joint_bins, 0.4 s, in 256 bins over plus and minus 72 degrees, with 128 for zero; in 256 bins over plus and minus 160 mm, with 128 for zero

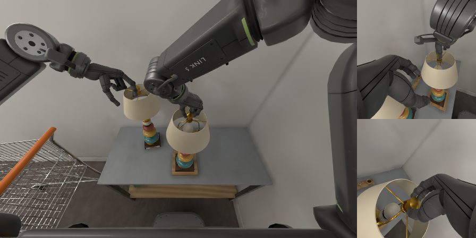R joints 141 -4 -132 103 -60 80 -35, 447 -39 485, 0 0 -100, 36 -93 0, 21, tips 12 23 105, 20 55 105, 5 56 105, -8 34 48, -18 35 43. L joints 88 66 -63 113 118 -72 17, 430 167 575, -32 -36 -88, -75 67 -1, 47, tips 12 -9 105, 20 -69 105, 5 -69 105, -8 -34 55, -18 -32 50. Torso joints 878. Base. Head 0 48. Camera 133 3 807, 67 0 -74, 0 -100 0

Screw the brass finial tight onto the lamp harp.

131 126 126 131 127 122 122 82 128 117 130 129 134 129 128 134 129 128 127 129 128 128 129 128 128 128 128 128 128 128 150 128 128 128 128 128 128 128 128 128 128 128 128 128 128 128 128 128 128 128 128 128
